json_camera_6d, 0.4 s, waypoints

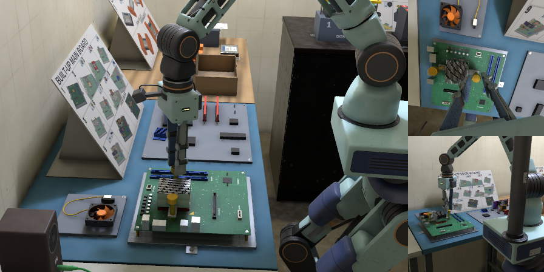R -62 57 1201, -3 88 48, -40 -45 80, 32. Base. Camera 727, 3 -88 -48
{"arm": {"position": [-0.062, 0.057, 1.201], "rotation": [-0.916, 0.164, -0.365, -0.399, -0.452, 0.798], "gripper": 0.032}, "base": [0.000, 0.000, 0.000]}

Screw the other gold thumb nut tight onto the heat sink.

{"arm": {"position": [-0.062, 0.057, 1.201], "rotation": [-0.916, 0.164, -0.365, -0.399, -0.452, 0.798], "gripper": 0.018}, "base": [0.000, 0.000, 0.000]}
